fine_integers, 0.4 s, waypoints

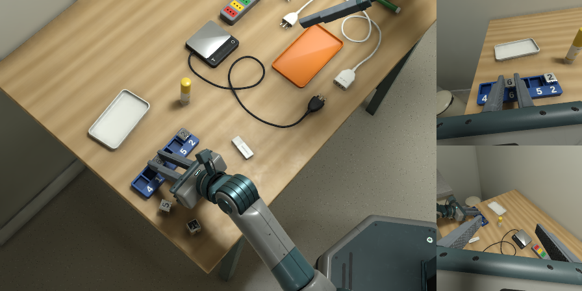R 545 -339 374, 82 14 -56, 18 -98 3, 128. L 808 -77 37, 71 -45 -54, -53 -85 1, 24. Camera 690 512 1409, -1 -43 -90, -99 -11 6
54483,-33911,37369,-27093,-2658,-14374,12800,80789,-7693,3735,24474,-7002,13256,2361

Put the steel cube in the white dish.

54493,-33884,37407,-27095,-2668,-14390,12800,83103,-10458,8735,24572,-6991,13315,0
